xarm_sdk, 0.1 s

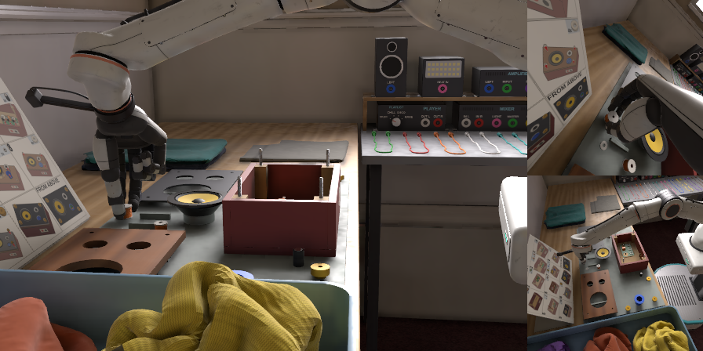R 824 29 43, 0 0 -100, 24 -97 0, 23, tips 22 45 176, 34 90 178, 9 88 177, -14 57 87, -30 57 78. Base. Camera 257 999 347, 29 -93 -23, -96 -29 -2
arm.set_servo_cartesian([823.8, 28.6, 42.6, -179.9, -0.3, 13.7])
arm.set_gripper_position(141)
arm.move_thumb(21.6, 45.2, 176.2)
arm.move_index(33.6, 89.7, 178.1)
arm.move_middle(8.7, 88.5, 177.3)
arm.move_ring(-13.5, 57.0, 87.2)
arm.move_little(-29.7, 56.6, 78.4)
base.move(0.0, 0.0, 0.0)

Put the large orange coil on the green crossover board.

arm.set_servo_cartesian([801.6, 26.5, 79.6, -180.0, -0.2, 9.2])
arm.set_gripper_position(48)
arm.move_thumb(22.6, 57.2, 173.2)
arm.move_index(32.5, 82.8, 176.4)
arm.move_middle(8.7, 84.4, 175.7)
arm.move_ring(-14.6, 58.0, 83.2)
arm.move_little(-29.7, 57.6, 75.5)
base.move(-0.1, -0.3, 0.0)
